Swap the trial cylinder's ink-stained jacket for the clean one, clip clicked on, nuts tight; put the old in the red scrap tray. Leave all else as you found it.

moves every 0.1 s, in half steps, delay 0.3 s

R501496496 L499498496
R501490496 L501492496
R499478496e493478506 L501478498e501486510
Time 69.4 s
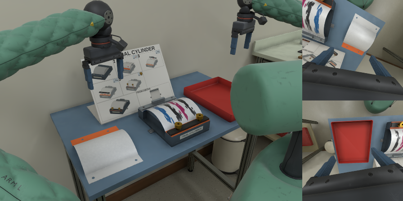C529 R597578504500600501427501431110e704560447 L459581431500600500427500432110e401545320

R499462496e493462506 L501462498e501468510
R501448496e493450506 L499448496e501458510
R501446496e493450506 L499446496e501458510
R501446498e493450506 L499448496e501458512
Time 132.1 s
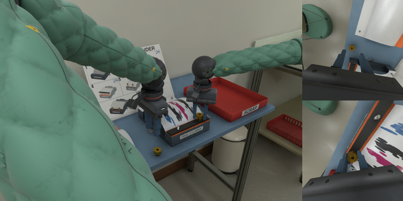C529 R546630448500600500400500504029e671561451 L498618411500600500446500584041e451502309

R497498497499384502500
R497498497499386502500e495516505
R497498497499394502500
R497498497499432502500
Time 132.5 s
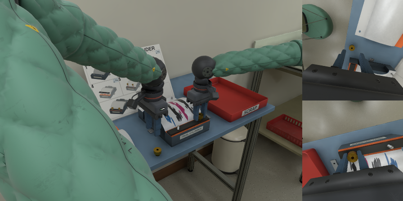C529 R546630448501600500428501430029e671564451 L498618411500600500446500584041e451502310

R497498497498474501500
hold
hold
R497498497498504501513
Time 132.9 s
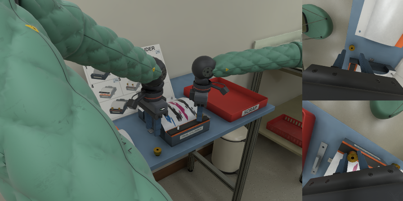C529 R546630448500600500481500402029e671565452 L498618411500600500446500584041e451502310

R499498496500516500500
R499498496500552500500e496496501
R499498496500588500500
R499496498500608500500e492490500
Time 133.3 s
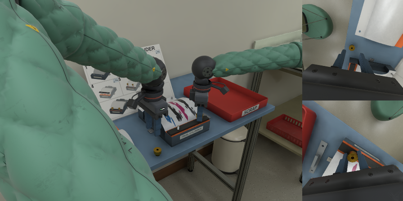C529 R546630448500600500478500402029e671565452 L498618411500600500446500584041e451502310

R499496498500612500500
R499496498500612500500e492492500
R501498498500610500500
R501496498500612500500e494492500
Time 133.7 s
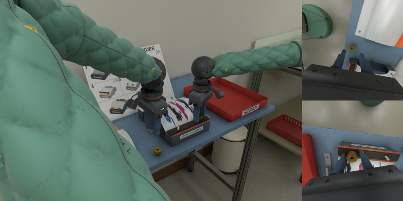C529 R546630448500600500424500435042e671563451 L498618411500600500446500584041e451502309

R499496496502612499500
R499496496501610498500e488488501
R499498496499612498500
R499496498500608500500e492490500
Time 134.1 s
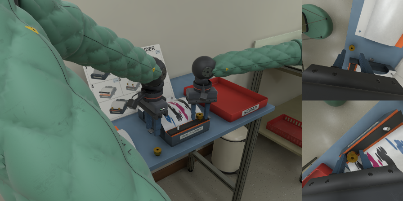C529 R546630448500600500401500510042e671560451 L498618411500600500446500584041e451502309

R501496498500610500500
R501496496502610499500e492490500
R499496496502610499500
R497496497500610500500e487486499
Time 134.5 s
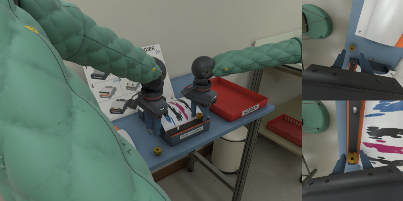C529 R546630448500600500439500579042e671558450 L498618411500600500446500584041e451502309

R499498498499610498500
R499496498501608498500e488488501
R499496498502610499500
R499496498500610500500e489486499
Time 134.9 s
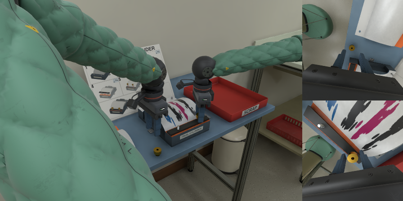C529 R546630448500600500517500599042e670555449 L498618411500600500446500584041e451502309

R501498498500610500500
R501496496499610498500e487486499
R501496496499610498500
R499496498501612498500e485480498
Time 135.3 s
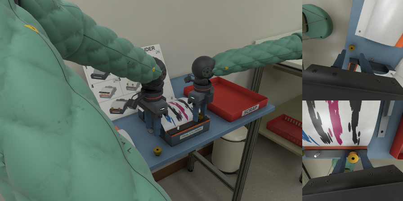C529 R546630448500600500583500555042e670551448 L498618411500600500446500584041e451502309

R499496498502610499500
R499496496502610499500e485482498
R499496496500608500500
R499496498499612498500e483480498
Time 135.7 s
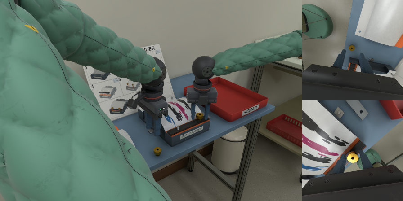C529 R546630448500600500597500477042e669547447 L498618411500600500446500584041e451502309

R501498498499604498474
R499496498500562500500
R499498496500510500500
R499496498500452500500e489510507
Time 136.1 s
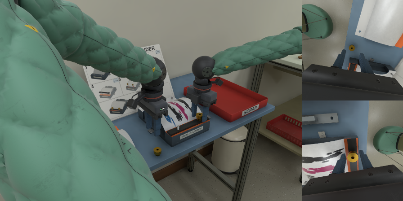C529 R546630448500600500551500414042e668543446 L498618411500600500446500584041e451502310

R499496498500410500500
R499496498500390500500e495526512
R499496498501390502500e494522510
R498496499501388502500
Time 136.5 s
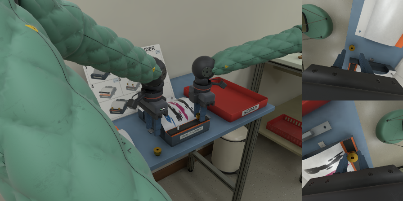C529 R546630448500600500556500417029e668544446 L498618411500600500446500584041e451502310

R498496499501386502500e494524510
R498496499501388502500
R498496499499390502500e496524509
R498496499499386502500
